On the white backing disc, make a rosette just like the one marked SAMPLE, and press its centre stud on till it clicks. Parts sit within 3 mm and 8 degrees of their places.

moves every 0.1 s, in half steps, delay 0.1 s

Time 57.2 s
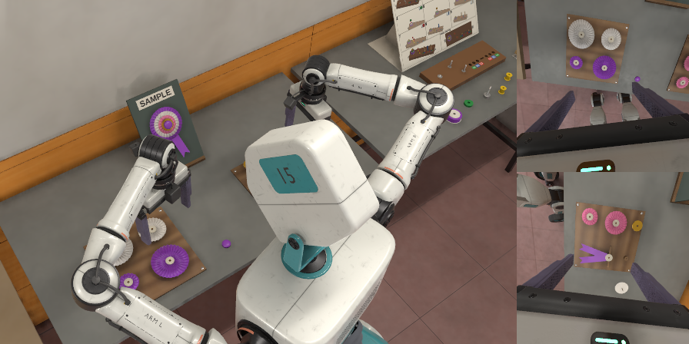C551 R549819534498600500450499587128e619750505 L459803450500600500561500579128e437750380

R513544513497572499500e506520503
R513542511497570499500e504516502
R513542511499566498500e505516501
R511540507500564500500e505518501
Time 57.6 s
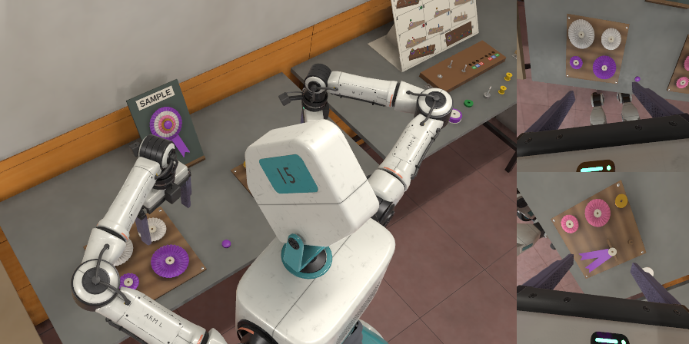C551 R552829537498600500503500600128e621755506 L459803450500600500561500579128e437750380

R510538506500560500500e505518501
R510536506499556498500e505516501
R509534504501552497500e499510503
R508532502502546499500e504512500
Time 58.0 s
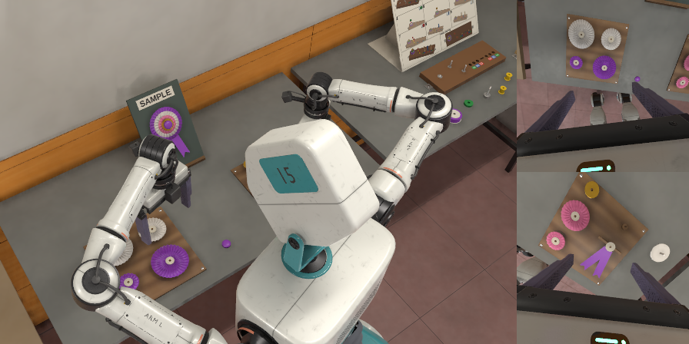C551 R554838538499600500547501588128e622759506 L460803450500600500561500579128e437750380

R508526502500540500500
R505522501500536500500
R505522501499532498500
R504518500500526500500e503512501
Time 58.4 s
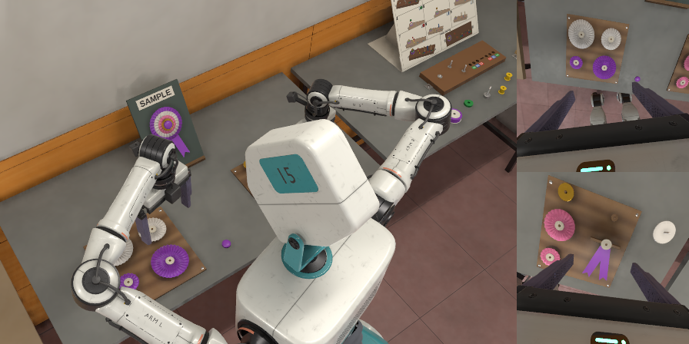C551 R556844538500600500572500570128e622761507 L460803450500600500561500579128e437750380

R504514500500520500500e500506500
R503508501500512500500e500502500
R502506499500508500500
R500502500
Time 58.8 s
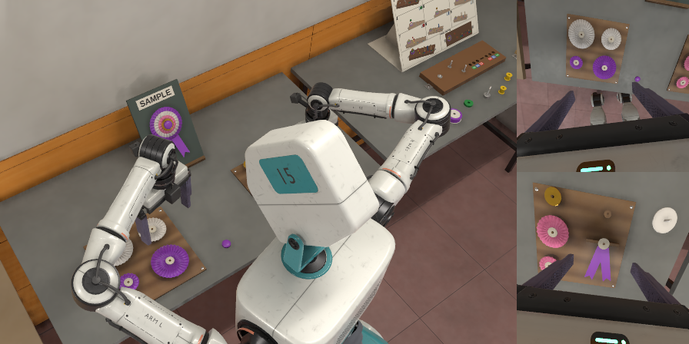C551 R556846538500600500581500559128e622762507 L459803450500600500561500579128e437750380

hold
hold
R501518495500500500460
R503538489500500500460
R505546488500500500460
